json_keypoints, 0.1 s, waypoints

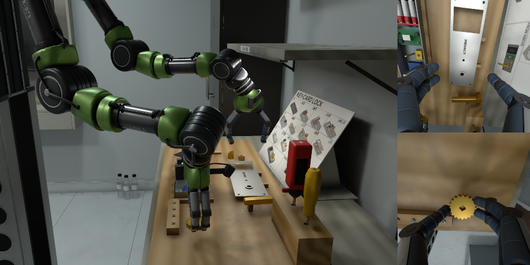R 470 -375 70, 0 -1 -100, 16 -99 1, 39, tips 0 -31 145, 12 25 147, -12 24 146. L 642 -70 167, 0 0 -100, 100 -3 0, 83, tips 0 51 146, 12 -50 147, -12 -49 147. Base. Camera 439 -1056 465, 5 96 -27, 100 -5 0
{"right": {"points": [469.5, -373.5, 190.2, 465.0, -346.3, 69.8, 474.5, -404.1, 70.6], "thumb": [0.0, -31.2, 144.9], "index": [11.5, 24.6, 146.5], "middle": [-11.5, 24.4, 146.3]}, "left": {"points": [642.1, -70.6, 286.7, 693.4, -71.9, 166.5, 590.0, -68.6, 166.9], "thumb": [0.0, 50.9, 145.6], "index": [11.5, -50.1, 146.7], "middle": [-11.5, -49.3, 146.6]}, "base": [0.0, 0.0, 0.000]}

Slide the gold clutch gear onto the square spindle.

{"right": {"points": [463.7, -323.3, 209.4, 463.0, -302.8, 89.1, 465.3, -347.0, 89.7], "thumb": [0.0, -14.9, 140.3], "index": [11.5, 12.5, 143.3], "middle": [-11.5, 13.9, 143.6]}, "left": {"points": [642.7, -69.4, 287.6, 693.4, -71.0, 167.1, 589.4, -67.4, 168.2], "thumb": [0.0, 50.3, 145.4], "index": [11.5, -50.4, 146.5], "middle": [-11.5, -49.7, 146.6]}}
